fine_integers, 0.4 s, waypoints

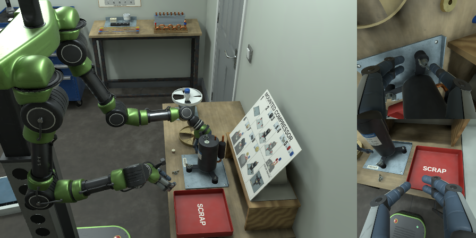R 462 -105 982, 68 19 -71, 27 -96 0, 23, tips 0 -20 145, 12 19 147, -12 19 147. L 671 201 867, 19 -27 -94, 92 -28 27, 52, tips 0 36 146, 12 -33 146, -12 -33 146. Base. Camera 419 -1080 2017, 6 81 -59, 100 -8 1
46245,-10496,98168,-27867,-3833,-11511,2276,0,-2045,14546,1152,1937,14688,-1152,1944,14665,67079,20113,86714,22816,16347,34,5215,0,3637,14557,1151,-3266,14614,-1151,-3311,14634,0,0,0

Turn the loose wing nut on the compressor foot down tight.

46197,-10546,98185,-27856,-3830,-11522,2278,0,-2071,14554,1151,1965,14728,-1151,1893,14648,66805,19594,86737,22842,16298,9,5288,0,3646,14618,1152,-3280,14604,-1152,-3322,14627,-9,-14,-1
